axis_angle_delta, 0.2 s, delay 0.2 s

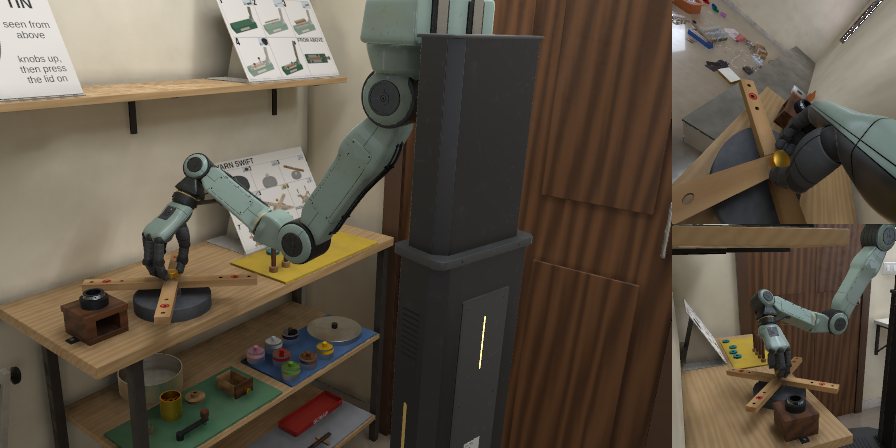R 543 301 920, 0 0 -100, -24 97 0, 30, tips 19 28 149, 30 77 150, 8 76 150, -13 48 80. Base. Camera -822 855 1504, 75 -59 -30, -61 -79 2

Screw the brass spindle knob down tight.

position: 0.2 0.1 -0.1; rotation: -0.01 0.01 -1.00 31.1; gripper: 0.9; thumb: 0.2 2.3 -0.6; index: -0.1 -0.8 -0.3; middle: -0.1 -0.8 -0.4; ring: 0.0 0.1 -0.6
base: 0.0 0.0 0.0
